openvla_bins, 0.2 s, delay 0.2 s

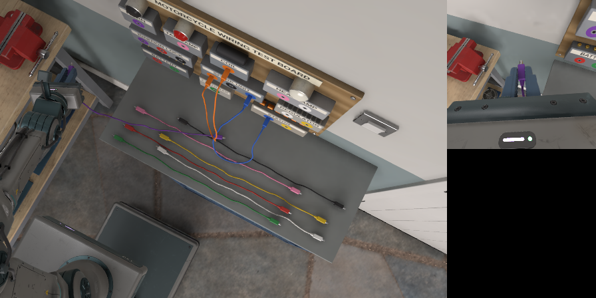R -395 -193 1110, 3 -68 74, 100 4 -1, 11. Base. Camera 1335, 0 -16 -99

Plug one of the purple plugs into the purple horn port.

125 125 119 128 130 133 0 128 128 128
